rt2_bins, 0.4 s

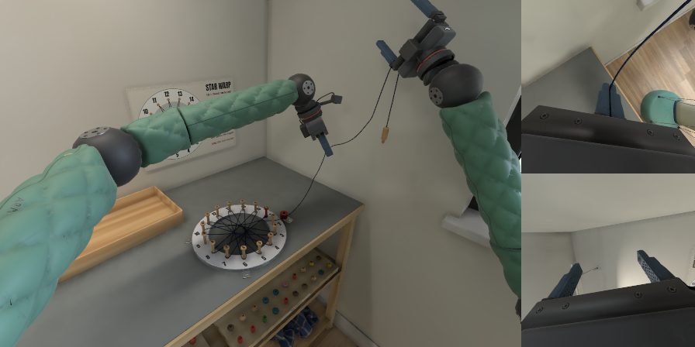R 804 -401 583, 77 28 57, 54 19 -82, 100. L 846 -293 244, -10 -48 -87, -98 20 1, 0. Base. Head -6 28. Camera 155 -14 550, 88 -9 -47, -10 -100 0

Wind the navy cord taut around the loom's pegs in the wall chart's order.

0 117 115 99 128 128 128 24 127 119 92 128 128 128 254 128 128 128 128 128
